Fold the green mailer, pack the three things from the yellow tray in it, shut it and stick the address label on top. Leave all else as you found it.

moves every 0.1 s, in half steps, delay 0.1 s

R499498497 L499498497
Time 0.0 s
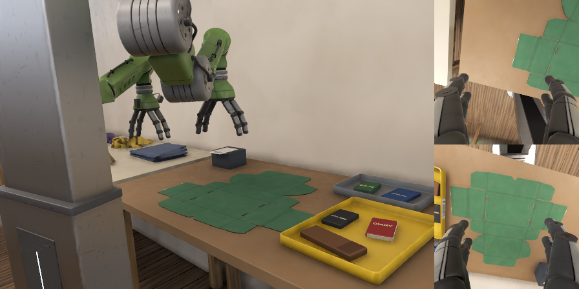C510 R500536508500600500417500556126t518426647i518574647m482574647r482426647e483496436 L435543556500600500583500444126t518574647i518426647m482426647r482574647e402501490

R499504497 L499504497
R499518497e500518500 L501518498e500518500
R501534498e500536500 L501534498e500534500
R501548498e500548500 L499546497e500546500
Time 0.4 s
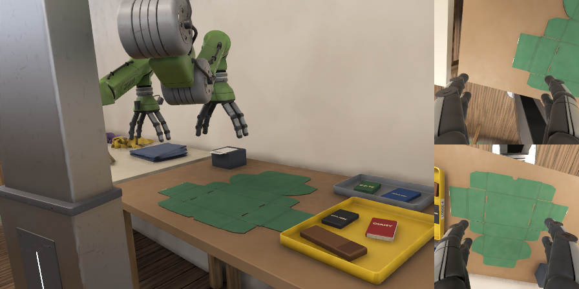C510 R500538508500600500417500556126t518426647i518574647m482574647r482426647e483497436 L436546556500600500583500444126t518574647i518426647m482426647r482574647e402502490

R500552500e501550498 L498552499e499550497
R498548499e500548500 L498548499e500548500
R499544497e500546500 L499544497e500546500
R499540497e500544500 L499540497e500544500
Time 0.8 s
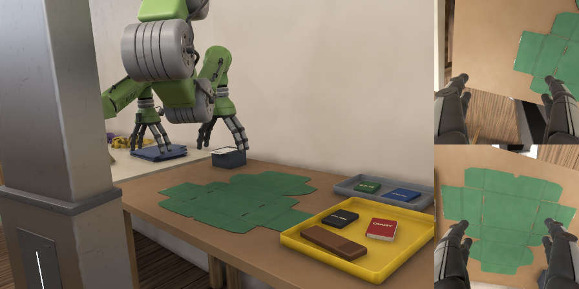C510 R500549508500600500417500556126t518426647i518574647m482574647r482426647e483508436 L435557556500600500583500444126t518574647i518426647m482426647r482574647e402513490

R499530497e500536500 L499530497e500538500
hold
hold
L501500498
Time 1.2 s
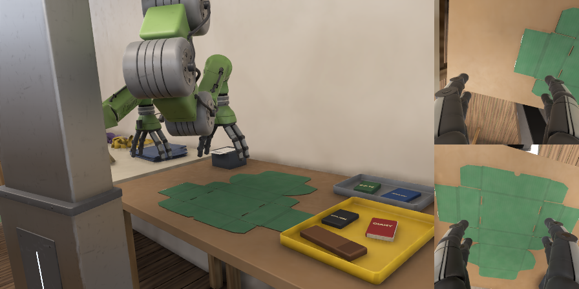C510 R500554508500600500417500556126t518426647i518574647m482574647r482426647e483515437 L435561556500600500583500444126t518574647i518426647m482426647r482574647e402520490

hold
hold
hold
Le501510503
hold
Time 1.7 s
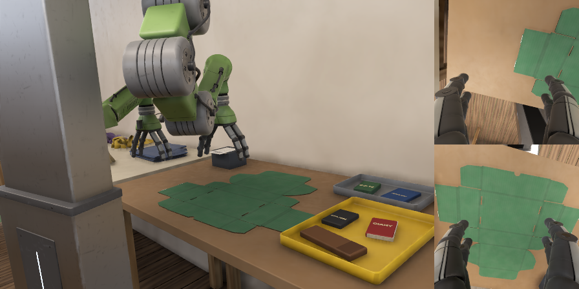C510 R500554508500600500417500556126t518426647i518574647m482574647r482426647e483514437 L435562556500600500583500444126t518574647i518426647m482426647r482574647e402520490

hold
hold
hold
hold
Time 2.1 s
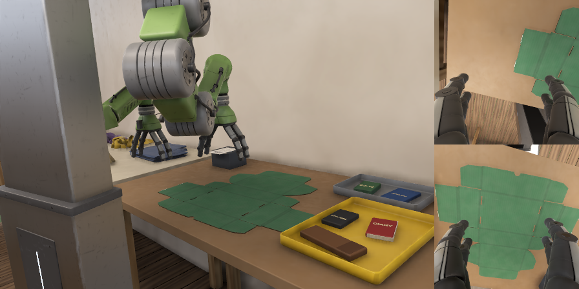C510 R500554508500600500417500556126t518426647i518574647m482574647r482426647e483515437 L435562556500600500583500444126t518574647i518426647m482426647r482574647e402521490

B499500499
B492501489
B480503472
B467505455
Le501516503 B461505446
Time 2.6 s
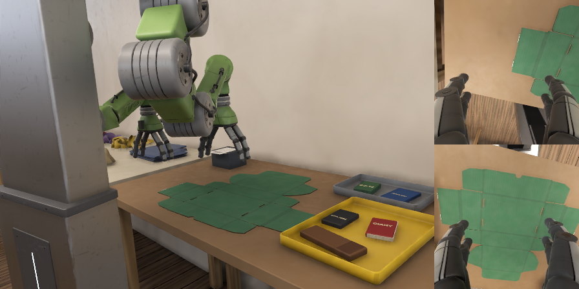C510 R501555504500600499419500559126t518426647i518574647m482574647r482426647e480515432 L438562554500600500581500441126t518574647i518426647m482426647r482574647e401521489

B462505447
B470504459
B484502478
hold
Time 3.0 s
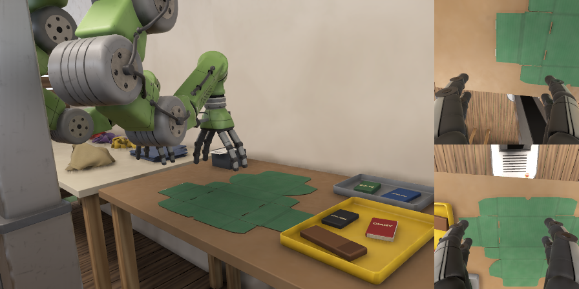C510 R497553479500600501428500570126t518426647i518574647m482574647r482426647e468515413 L441561538500600501571500430126t518574647i518426647m482426647r482574647e398522481

hold
hold
hold
hold
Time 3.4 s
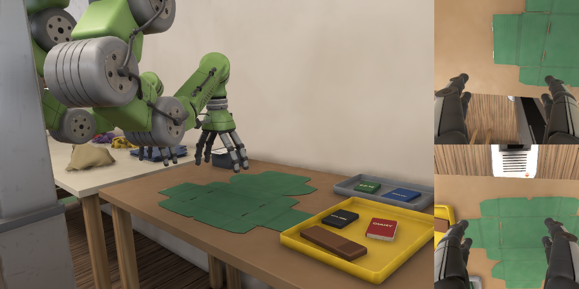C510 R498555480500600499429500571126t518426647i518574647m482574647r482426647e467515413 L444562540500600500571500429126t518574647i518426647m482426647r482574647e398522481

hold
Le503516503
hold
hold
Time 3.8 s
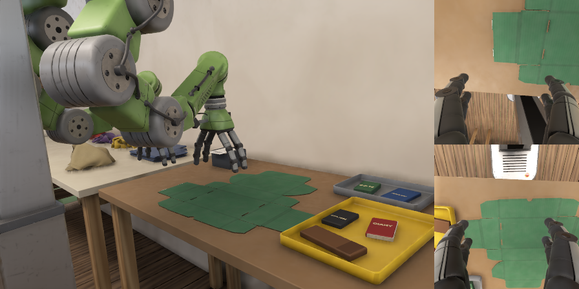C510 R497554478500600500429500571126t518426647i518574647m482574647r482426647e467515412 L443561538500600500571500429126t518574647i518426647m482426647r482574647e398522481

hold
hold
L499498497500502500500
L501498498501508498500
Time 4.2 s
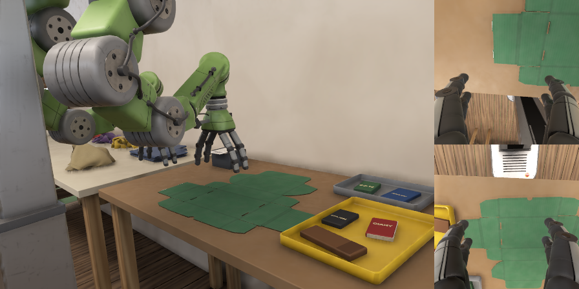C510 R498554479500600500429500571126t518426647i518574647m482574647r482426647e467515413 L443562539500600500571500429126t518574647i518426647m482426647r482574647e398522481

L506500500501514498500
L510502503501520496500
L513502504501526496500
L515502505501532496500e503502505
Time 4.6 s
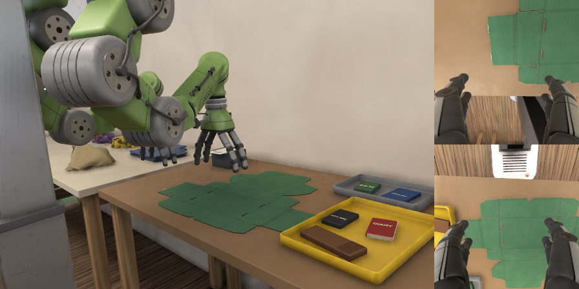C510 R497554479500600500429500571126t518426647i518574647m482574647r482426647e467515413 L445562539502600500564499423126t518574647i518426647m482426647r482574647e398523482

L517502505502538494500e505500506
L519504506504544493500e505502506
L523504507504550493500e506504508
L527502508506556494500e509506511
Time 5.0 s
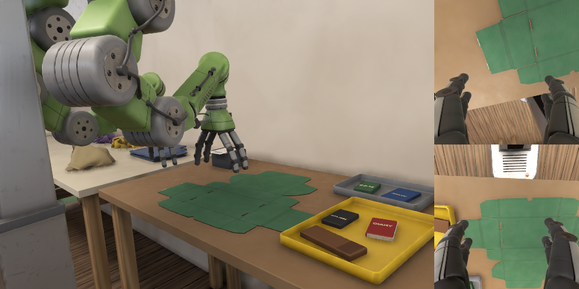C510 R498554479500600500429500571126t518426647i518574647m482574647r482426647e467515412 L448563541505600501540499408126t518574647i518426647m482426647r482574647e400524483

Re500500500 L531502510507560492500e509510511
L531504510509564492500
L534502513511566491500e511506512
Re500498500 L536500513511570491500e511504512
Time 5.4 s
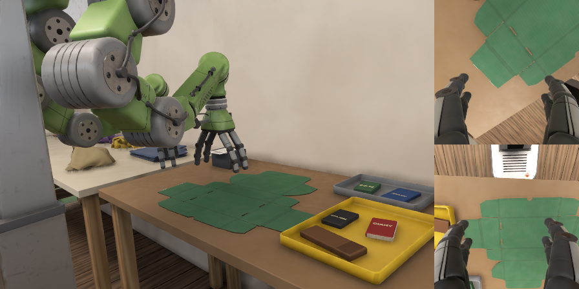C510 R498554479500600500429500571126t518426647i518574647m482574647r482426647e467515413 L455564543511599502498502400126t518574647i518426647m482426647r482574647e402526486

L535500515513572492500
L535500515518574491500e511506512
L537498516519574491500
L539498516519576491500
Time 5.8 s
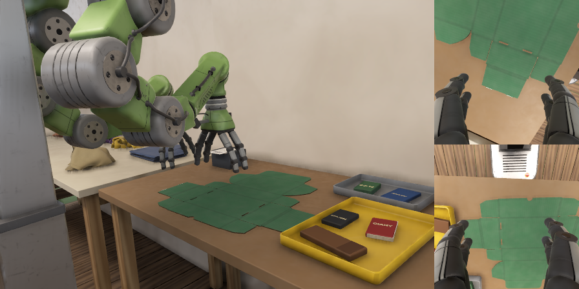C510 R498554479500600500429500571126t518426647i518574647m482574647r482426647e467514412 L463564547518598504449513415126t518574647i518426647m482426647r482574647e404527488

L538498518521574492500e512504514
L538496518523574493500
L536494518525572493500
L536494518527570494500
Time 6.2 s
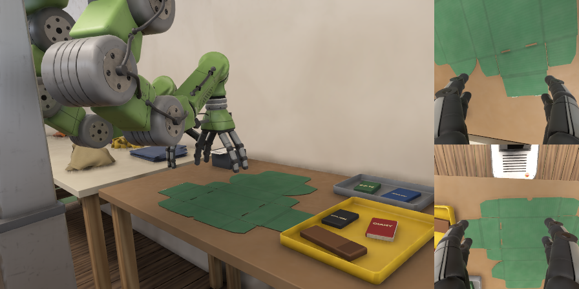C510 R498554479500600500429500571126t518426647i518574647m482574647r482426647e467514412 L472564551526596506414526457126t518574647i518426647m482426647r482574647e407528491

L536492518528568496500
L535492515528564496500e515500511
L533492517526560498500e512496510
L529492515526554498500e510496509
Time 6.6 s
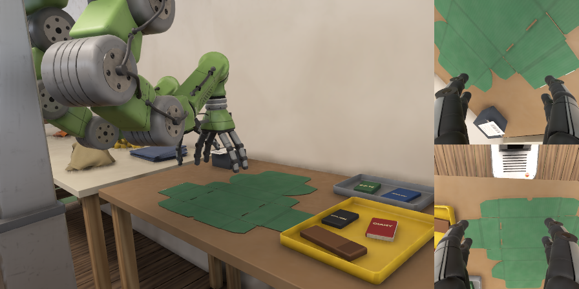C510 R498554479500600500429500571126t518426647i518574647m482574647r482426647e467514412 L480563555533594510406532509126t518574647i518426647m482426647r482574647e410529494

L527492515526550498500
L524492512523546499500
L522492511521540498500
L518492508519534500500
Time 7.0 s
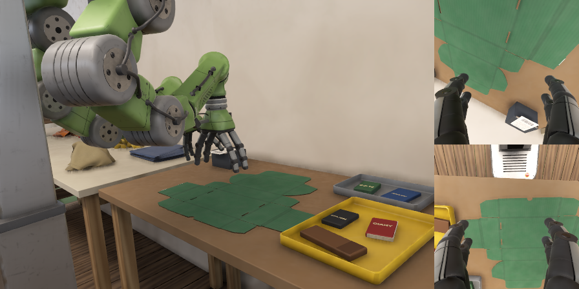C510 R498554479500600500429500571126t518426647i518574647m482574647r482426647e467514412 L486561559538591513417528548126t518574647i518426647m482426647r482574647e413529496

L515494507517530499500
L513494506513524500500
L510494503509516499500
L506496502506510500500
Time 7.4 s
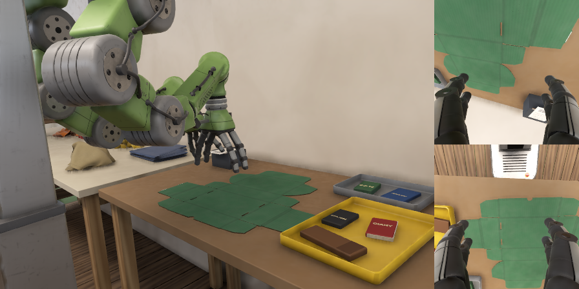C510 R498554479500600500429500571126t518426647i518574647m482574647r482426647e467514412 L490560561542590515430521569126t518574647i518426647m482426647r482574647e414529498

hold
hold
L499498497
hold
hold
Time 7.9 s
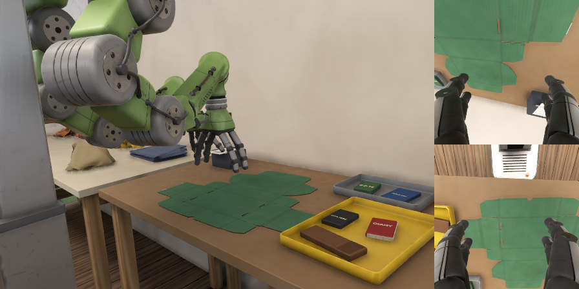C510 R498554479500600500429500571126t518426647i518574647m482574647r482426647e467514412 L491560561542589515433519572126t518574647i518426647m482426647r482574647e414529498

hold
hold
L497498497
hold
hold
L499498497
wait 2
R503500499
R509502497499496496500
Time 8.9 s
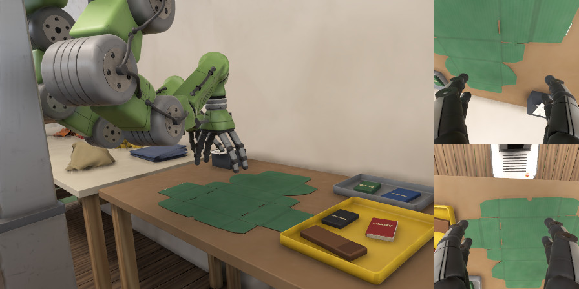C510 R498554479500600500429500571126t518426647i518574647m482574647r482426647e467514412 L490560561542589515433519572126t518574647i518426647m482426647r482574647e414529498

R519506491499492491500
R531510489496488486500
R542512486495484482500
R553512485493480477500
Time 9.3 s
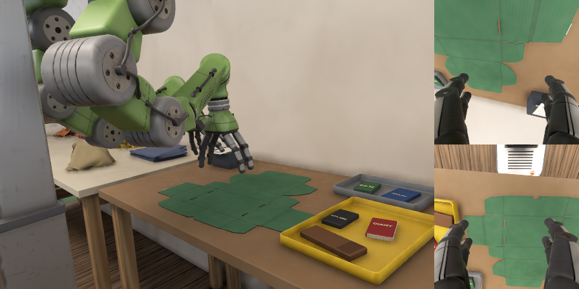C510 R502555478506600499426505567126t518426647i518574647m482574647r482426647e467515412 L490560561542589515433519572126t518574647i518426647m482426647r482574647e414529498

R563512480489474474500
R574512477487470469500e499520497 Le500498500
R583508476484466465500e499524496 Le500496500
R588504473480462462500e497522495 Le500496500
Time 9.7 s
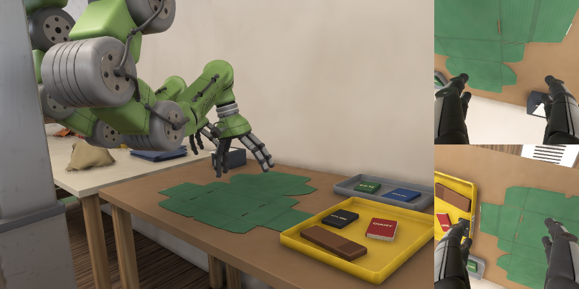C510 R516558474524597494418524551126t518426647i518574647m482574647r482426647e467517412 L490560561542589515433519572126t518574647i518426647m482426647r482574647e414529498

R595498471473458458500e496520492 Le500496500
R599490471468454456500
R601480473462452454500
R600472475454450452500
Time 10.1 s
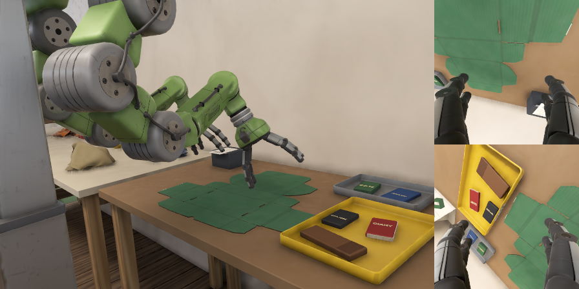C510 R537558469552585489417553519126t518426647i518574647m482574647r482426647e466522410 L490560561542589515433519572126t518574647i518426647m482426647r482574647e414529498

R595464480448448452500
R589456484440446452500
R580450492432444449500
R571448501426444449500
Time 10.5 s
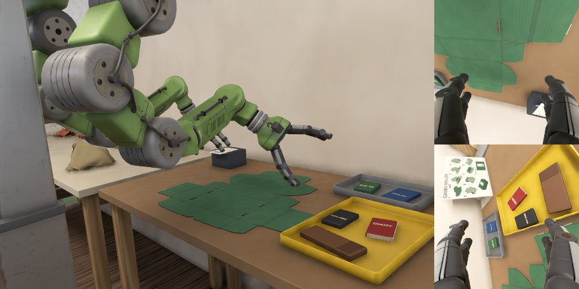C510 R558550464580558487441574467126t518426647i518574647m482574647r482426647e465524408 L490560561542589515433519572126t518574647i518426647m482426647r482574647e414529498

R557448512419446449500
R543448522413448450500
R529454534407448448500
R513464546403450448500
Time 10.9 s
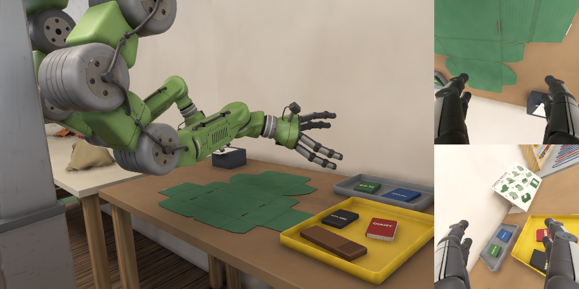C510 R571539467598522499488550414126t518426647i518574647m482574647r482426647e463526406 L490560561542589515433519572126t518574647i518426647m482426647r482574647e414529498

R497480556399452447500
R485488567400452445500
R473484586409450444500
R465462611422448442500
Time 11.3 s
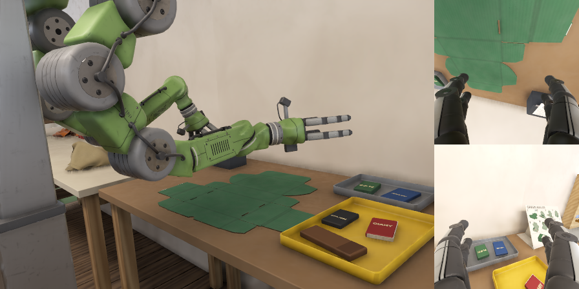C510 R572533479596495529527477406126t518426647i518574647m482574647r482426647e462528404 L490560561542589515433519572126t518574647i518426647m482426647r482574647e414529498

R458448627433446441500
R449450629436446442500
R441468620436448444500e528530530
R437486606435450446500
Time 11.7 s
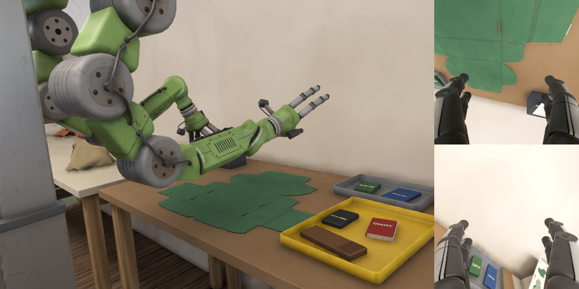C510 R563524506573484567533423445126t518426647i518574647m482574647r482426647e465533407 L490560561542589515433519572126t518574647i518426647m482426647r482574647e414529498

R433498594436446444500
R440522571435452448500
R451540549435456452500
R461552532436458457500
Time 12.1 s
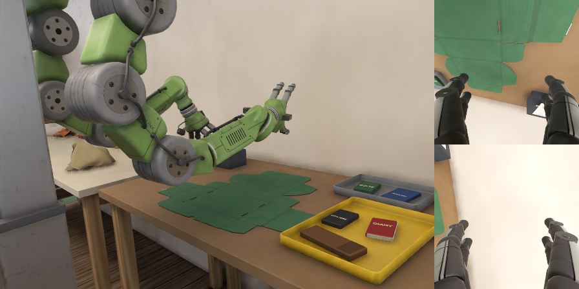C510 R550526526543500591509400495126t518426647i518574647m482574647r482426647e470533413 L490560561542589515433519572126t518574647i518426647m482426647r482574647e414528498

R470560514437462461500
R479562500440466464500
R486560485441468467500e524478522
R494556473443470469500e523474520 Le501504503
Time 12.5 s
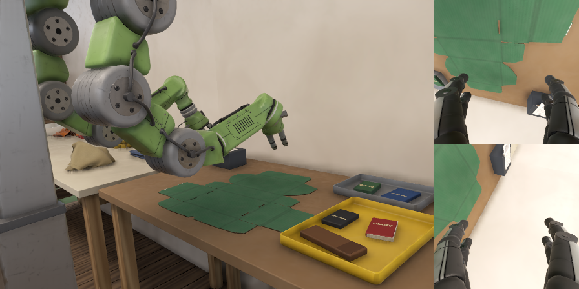C510 R543539530522532592475410537126t518426647i518574647m482574647r482426647e475530418 L490560561542589515433519572126t518574647i518426647m482426647r482574647e414528498

R501550463446472472500
R506546456449474476500
R509536452452478479500
R511532451455480482500
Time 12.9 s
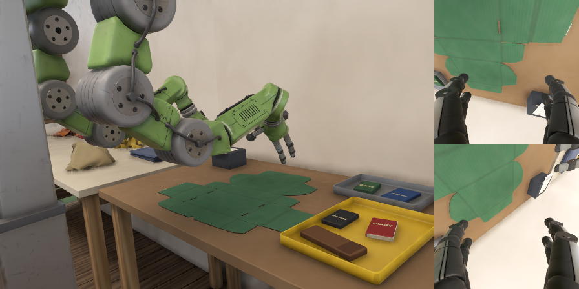C510 R543551522514562577449438559126t518426647i518574647m482574647r482426647e479526421 L490560561542589516433519572126t518574647i518426647m482426647r482574647e414529498

R513524452459484485500
R513518452464486487500
R512514456469488490500
R510510461473490492500
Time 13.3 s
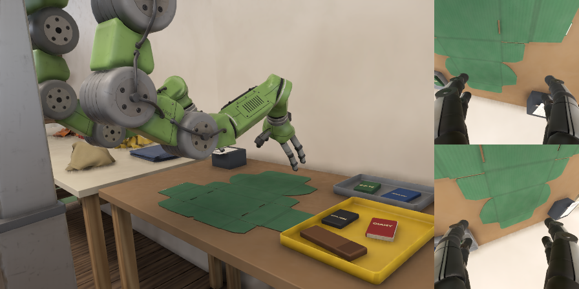C510 R546558512514580558435464566126t518426647i518574647m482574647r482426647e482523423 L490560561542589515433519572126t518574647i518426647m482426647r482574647e414529498

R510504469477492493500
R506502475483494495500
R504502480489496496500
R502502488492498498500
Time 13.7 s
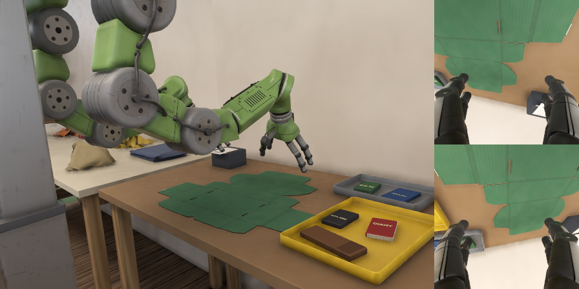C510 R548560504515588545429478567126t518426647i518574647m482574647r482426647e484522425 L490560561542589515433519572126t518574647i518426647m482426647r482574647e414529498

hold
R498498499
hold
hold
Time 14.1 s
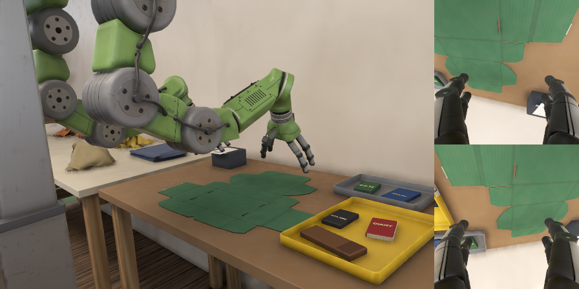C510 R549560503516589542428481567126t518426647i518574647m482574647r482426647e484521425 L490560561542589515433519572126t518574647i518426647m482426647r482574647e414529498

hold
hold
R497498497
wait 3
R497546497 L497546497
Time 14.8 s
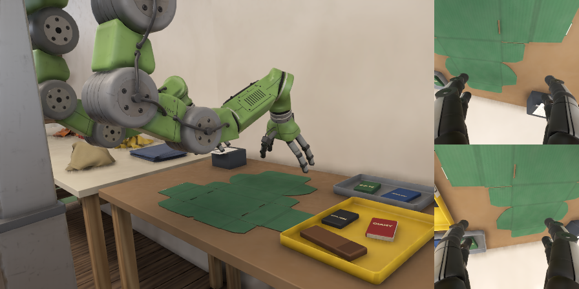C510 R548560503516589542428481567126t518426647i518574647m482574647r482426647e484521425 L490560561542589515433519572126t518574647i518426647m482426647r482574647e414529498

R497594497 L496594499
R494616498 L494616498
R496606499 L496604499
R497576497 L495576496
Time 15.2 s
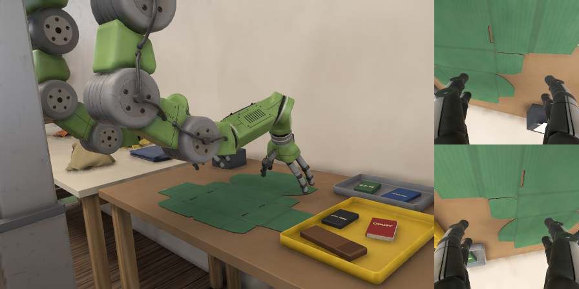C510 R548578503515589542428481567126t518426647i518574647m482574647r482426647e482526424 L490578561542589515433519572126t518574647i518426647m482426647r482574647e412533496

R497544497 L497542497
R497524497 L497526497
R497522497 L499522497
R498514499 L498514499
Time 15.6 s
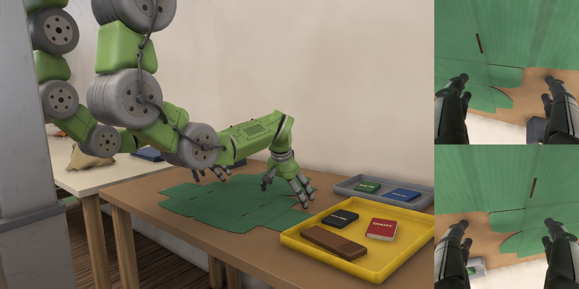C510 R548588502516589542428481567126t518426647i518574647m482574647r482426647e482529423 L490588560542589515433519572126t518574647i518426647m482426647r482574647e411535494

hold
hold
hold
R494504494 L494504494
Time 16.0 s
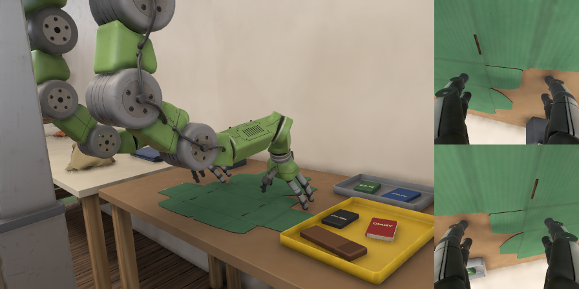C510 R548588503517589542428482567126t518426646i518574647m482574647r482426647e482529423 L490588561542589516433518572126t518574647i518426647m482426647r482574647e411536494

R489500488 L489502488
R484500484 L484500484
R484500484t502501500 L484500484t502500500
R489500488 L489500488
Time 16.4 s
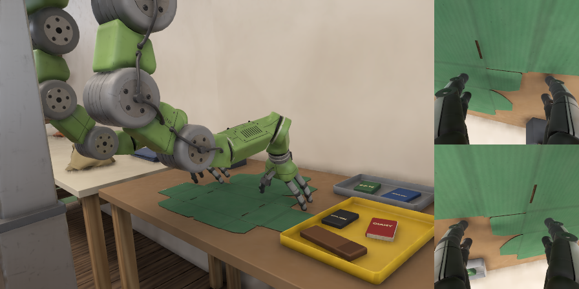C510 R546588501516589542428482567126t518425646i518574647m482574647r482426647e480530421 L488588559542589516433518572126t518574646i518426647m482426647r482574647e409536492

hold
Rt501501501
hold
Lt501499501 B499500500
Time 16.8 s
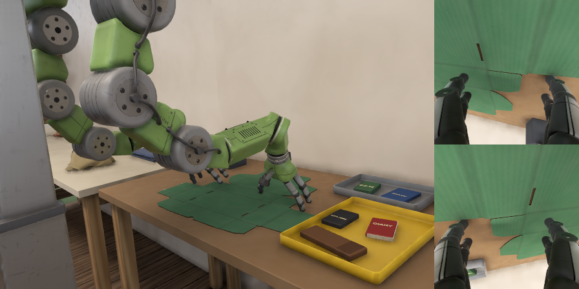C510 R545588500516589542428482567126t519426647i518574647m482574647r482426647e479530420 L487588558542589516433519572126t519575646i518426647m482426647r482574647e408536491

B492501498
Lt500498501 B480504496
B466508492
Rt501500500 L487500489 B454510490
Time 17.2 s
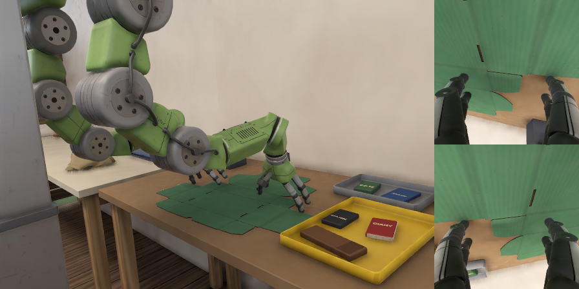C510 R543588497517589542428482567126t518426647i518574647m482574647r482426647e476530418 L485588555542589516434518573126t517575647i518426647m482426647r482574647e406536489

Lt502498500 B444512488
Rt502500500 B440513487
R496500499 Lt502499500 B440513486
L503502503 B443512487
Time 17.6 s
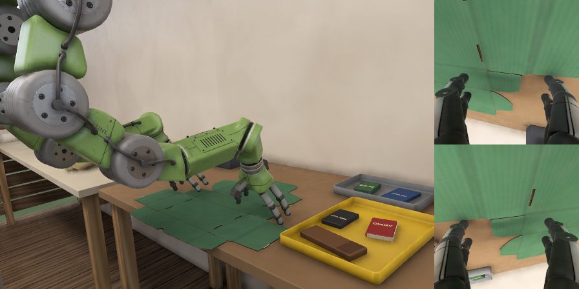C510 R523588478518589542431482570126t519426647i518574647m482574647r482426647e456530404 L467588538543589514437519575126t519573647i518426647m482426647r482574647e388537477

B450511489
B461508492
B474505494
Rt500500499 Lt500501500 B489502497
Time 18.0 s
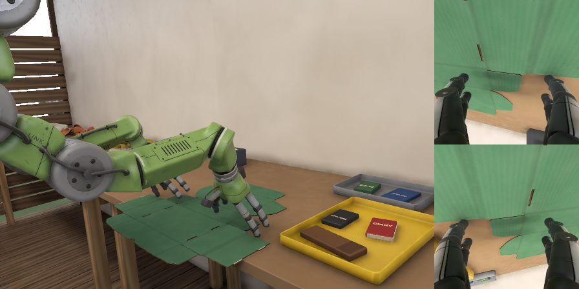C510 R507588464519589541433481572126t519426647i518574647m482574647r482426647e437530391 L454588526544589513439519577126t519573647i518426647m482426647r482574647e372536467

hold
Rt499500500
hold
Lt499499500
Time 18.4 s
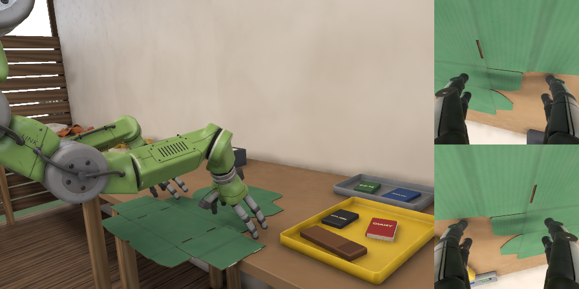C510 R507588463519589541433481572126t519425646i518574647m482574647r482426647e435530389 L454588526543589513439519577126t519575646i518426647m482426647r482574647e370536465

R495500496502498501500
Rt500501501 Lt500498501
R498500499t501502501
hold
